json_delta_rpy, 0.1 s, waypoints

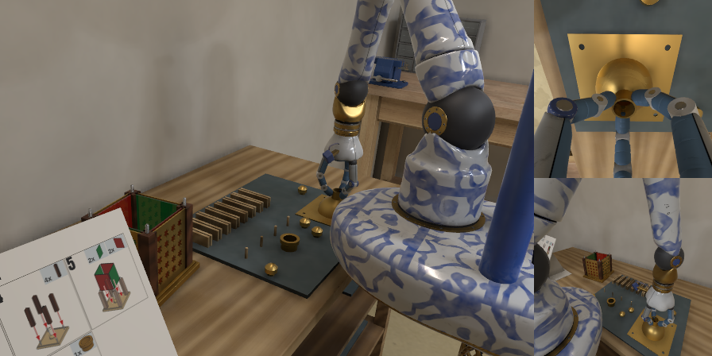R 323 -196 70, -1 0 -100, 86 -50 -1, 22, tips 0 -18 145, 18 9 146, -16 9 146. Base. Camera -58 820 542, 46 -80 -39, -85 -52 6

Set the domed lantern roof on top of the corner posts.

{"arm": {"position": {"x": 2.3, "y": 5.4, "z": 41.4}, "grip": 0.05, "thumb": {"thumb_x": 0.0, "thumb_y": 16.3, "thumb_z": -8.5}, "index": {"index_x": -25.0, "index_y": -12.0, "index_z": -14.9}, "middle": {"middle_x": 23.9, "middle_y": -12.0, "middle_z": -14.8}}, "base": {"forward": 0.1, "left": -0.6, "turn_left": 0.0}}
